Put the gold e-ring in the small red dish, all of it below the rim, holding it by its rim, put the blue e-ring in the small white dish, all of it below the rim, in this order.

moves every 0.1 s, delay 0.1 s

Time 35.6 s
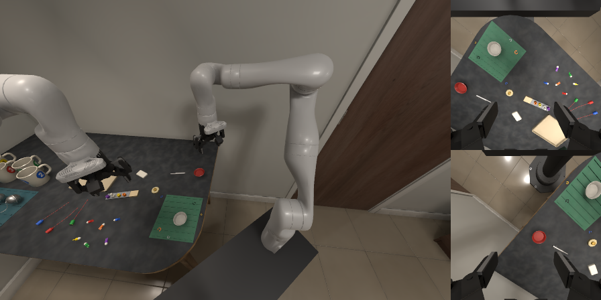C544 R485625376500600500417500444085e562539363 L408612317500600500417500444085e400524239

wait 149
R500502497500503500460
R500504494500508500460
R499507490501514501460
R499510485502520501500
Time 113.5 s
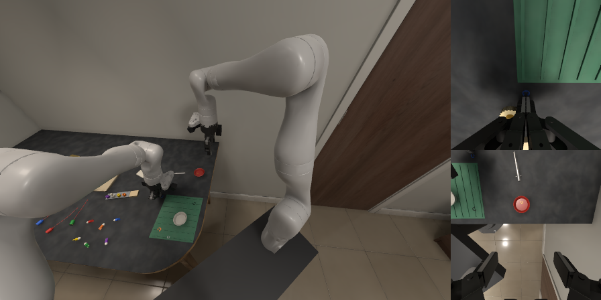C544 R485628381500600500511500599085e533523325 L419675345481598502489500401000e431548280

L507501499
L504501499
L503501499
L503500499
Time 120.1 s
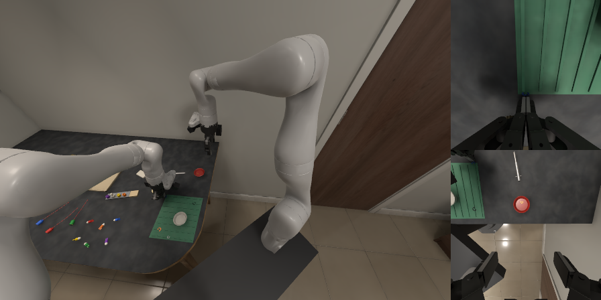C544 R485628381500600500511500599085e533523325 L423675344488599502489500401000e427548280

L502500500
L503500500
L503500500
L502500500
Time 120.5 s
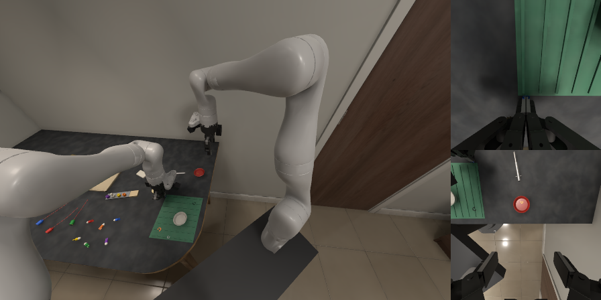C544 R485628381500600500511500599085e533523325 L424675344488599501489500401000e428548280

L503500500
hold
hold
L504500500
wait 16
L503500500
L502500500
L501500500
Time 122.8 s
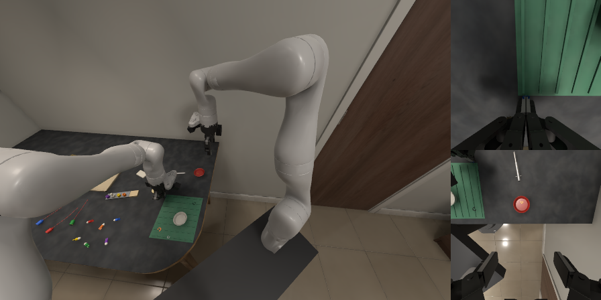C544 R485628381500600500511500599085e533523324 L424675344488599501489500401000e428548280

L500500500500500499500
L500500500500500499516
L499500500
L498500500500500499500
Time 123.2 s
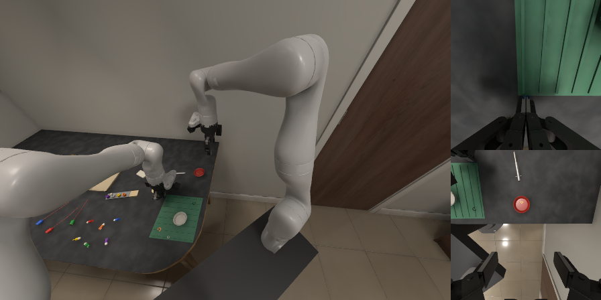C544 R485628381500600500511500599085e533523324 L424675344489599501489500401000e427548280

L497499500499500494500
L496498501499500489500
L497498501499500492500
hold
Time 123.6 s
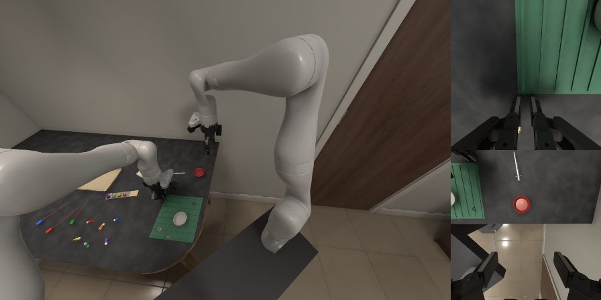C544 R485628381500600500511500599085e533523324 L422674344498600500489500401022e419548281

L501500500500500499500
hold
hold
L501500500
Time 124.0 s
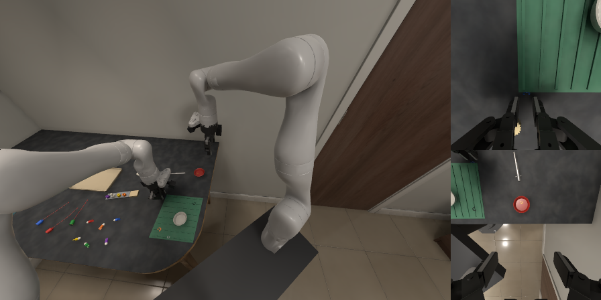C544 R485628381500600500511500599085e533523324 L422674344500600500489500401022e418548281

hold
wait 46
L502500499500500500496
L504500499
L505500499
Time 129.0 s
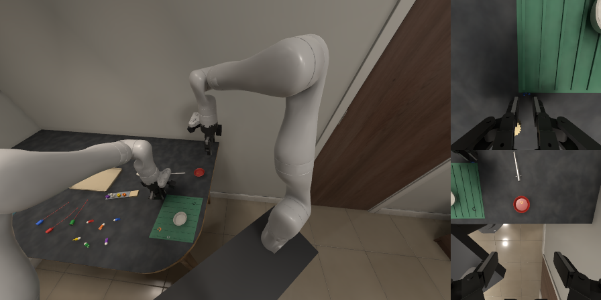C544 R485628381500600500511500599085e533523324 L423674344500600500489500401022e419548281

L505500499
L503501500
L502501500
hold
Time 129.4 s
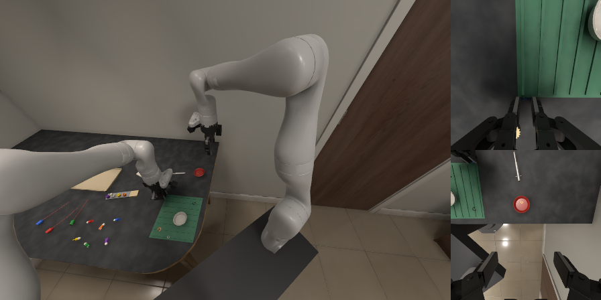C544 R485628381500600500511500599085e533523325 L425675344500600500489500401018e420548281

L500500500500500500492
L500500501
hold
hold
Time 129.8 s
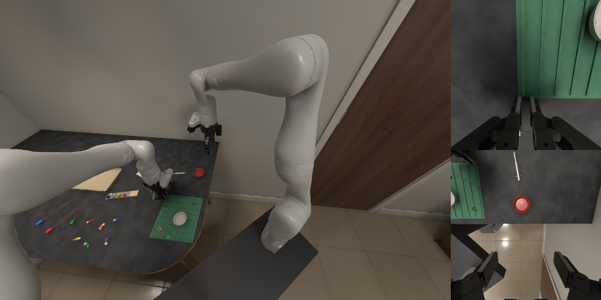C544 R485628381500600500511500599085e533523325 L425675344500600500489500401011e420548281

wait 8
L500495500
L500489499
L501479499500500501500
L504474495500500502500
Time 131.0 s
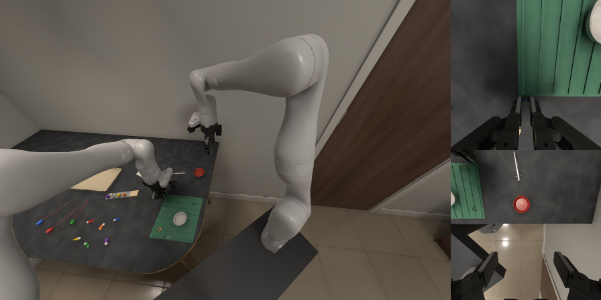C544 R485628381500600500511500599085e533523324 L425671343500600500489500401011e420545278

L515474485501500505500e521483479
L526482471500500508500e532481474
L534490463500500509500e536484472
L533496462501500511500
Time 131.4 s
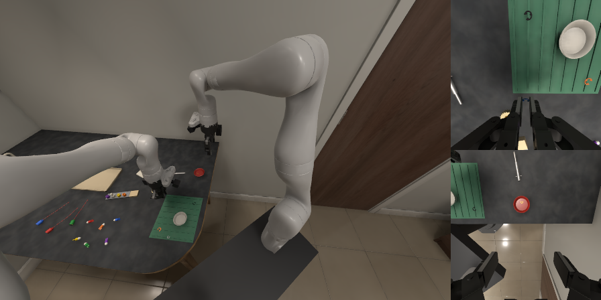C544 R485628381500600500511500599085e533523325 L433662335491600501489500401011e431538267

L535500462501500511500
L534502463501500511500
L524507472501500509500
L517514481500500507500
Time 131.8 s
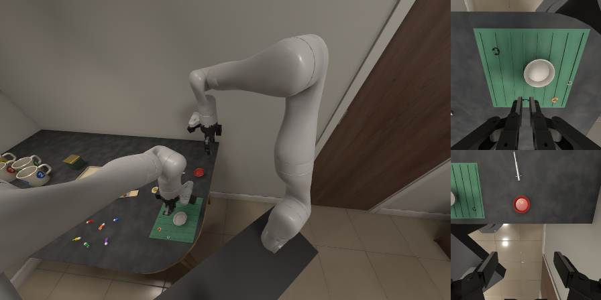C544 R485628381500600500511500599085e533523325 L448662318476597503489501401011e446535258

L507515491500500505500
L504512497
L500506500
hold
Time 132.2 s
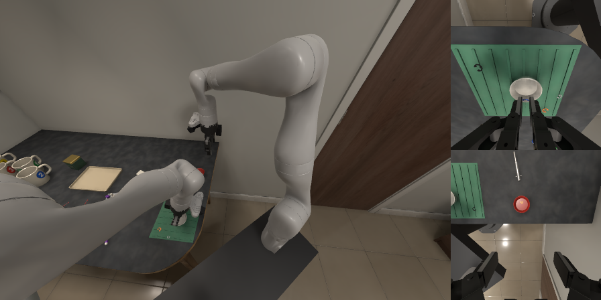C544 R485628381500600500511500599085e533523325 L450667315470595504489500401011e451538259

hold
hold
hold
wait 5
L500502500
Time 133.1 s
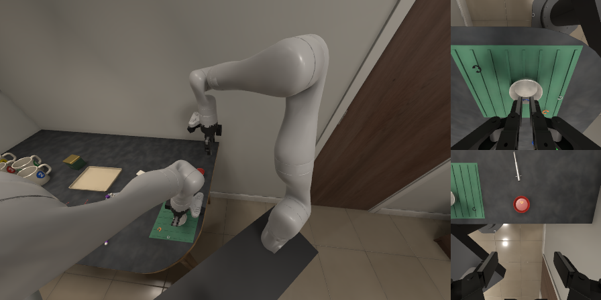C544 R485628381500600500511500599085e533523324 L451667315471596504489500401011e451538259

L501505500
L502509500
L503511500
L502510500
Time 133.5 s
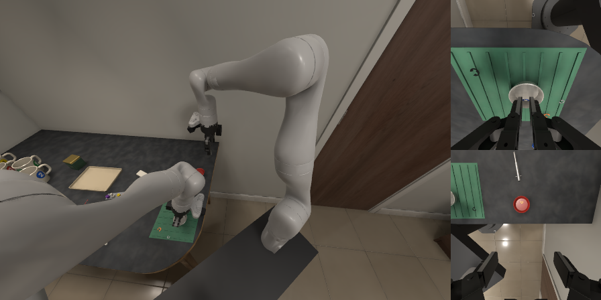C544 R485628381500600500511500599085e533523325 L451671315471596503489500401011e452539261

L501506500
L500502500
hold
hold
hold
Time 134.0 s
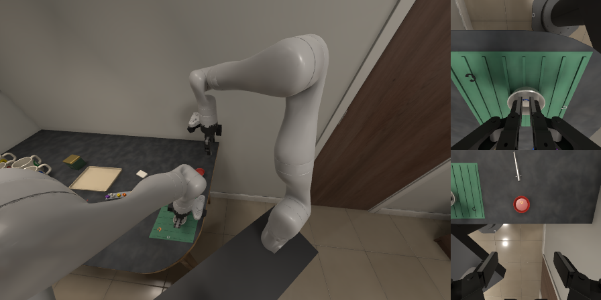C544 R485628381500600500511500599085e533523324 L452672315471596504489500401011e453540261

L500500500
L500500500500500500506
hold
hold
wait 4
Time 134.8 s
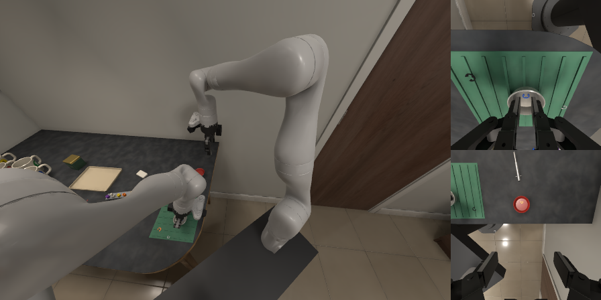C544 R485628381500600500511500599085e533523324 L452672315471596504489500401017e453540261

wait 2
L500496500
L500491500
L500484500
L499478500500500500540
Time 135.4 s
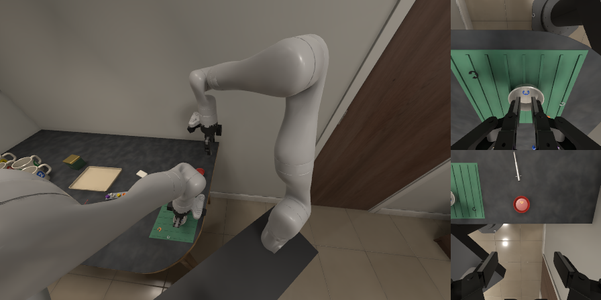C544 R485628381500600500511500599085e533523325 L452668315471596504489500401017e451538259

L497470501500500499540e490488486
L493464500499500497540e483485483
L486463499499500494540
L481464500499500492540
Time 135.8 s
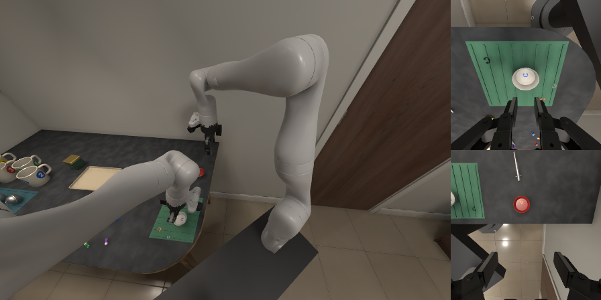C544 R485628381500600500511500599085e533523325 L448653315476597503489501401042e443531252

L479465499498500490540
L479467499498499488530
L480473499498499488500
L485479499498500489500
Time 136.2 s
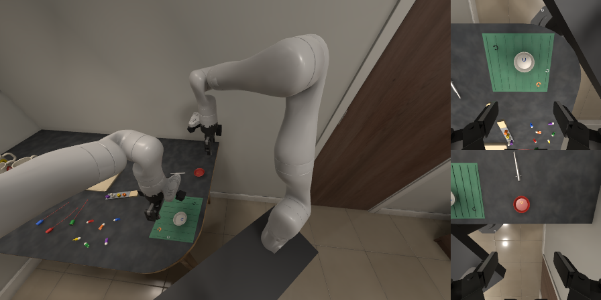C544 R485628381500600500511500599085e533523324 L439639314492600501489500401085e428525245

L490486500499500493500
L494491501500500496500
L497497500499500498500
hold
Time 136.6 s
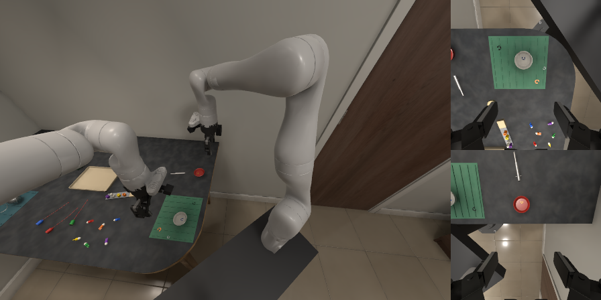C544 R485628381500600500511500599085e533523324 L436634314500600500489500401085e424524242

hold
hold
hold
hold
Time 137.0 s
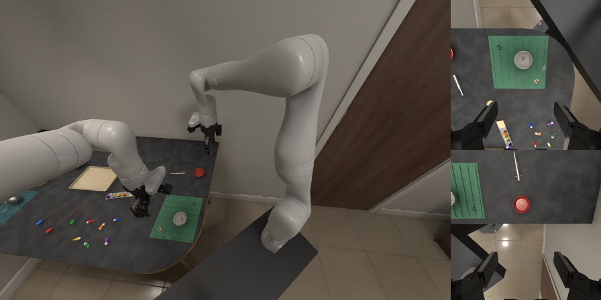C544 R485628381500600500511500599085e533523325 L436635314500600500489500401085e424524243

hold
hold
hold
hold
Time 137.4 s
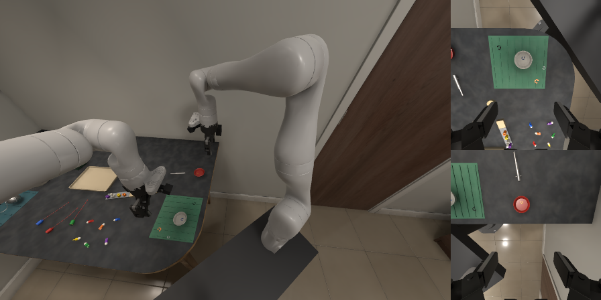C544 R485628381500600500511500599085e533523325 L436635314500600500489500401085e424524243

hold
hold
hold
hold
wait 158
done
